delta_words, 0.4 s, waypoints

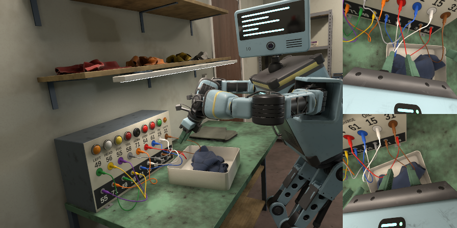R 71 337 1228, -41 88 25, 55 1 84, 38. L 16 349 1081, -47 83 31, 56 0 83, 30. Base. Camera 560, -2 20 98, 99 10 0

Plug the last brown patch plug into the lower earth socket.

R right 45 up 6 near 30 tipnear 2 tipright 3 open 22 L right 0 B500500500
